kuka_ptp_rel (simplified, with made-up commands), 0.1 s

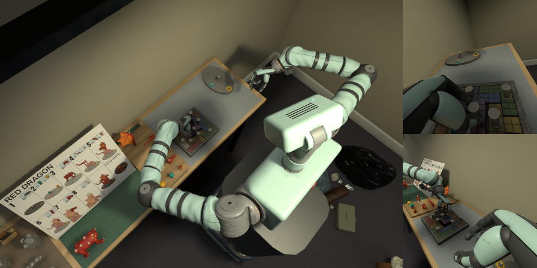R joints -17 89 19 124 140 -56 17, 342 -282 221, -26 56 -79, 91 42 0, 13, tips 13 21 105, 13 58 106, 5 37 62. L joints 64 40 -69 89 112 -51 10, 448 -6 58, -40 -25 -88, -53 85 0, 3, tips 13 -28 104, 13 -50 105, 5 -38 54. Torso joints 256. Base. Camera 88 426 1265, 24 -33 -91, -72 -69 6

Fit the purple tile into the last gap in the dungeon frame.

L: PTP_REL {A1 -0.30, A2 -0.21, A3 0.23, A4 -0.14, A5 0.15, A6 -0.04, A7 -0.94}
L: GRIP(0.2)
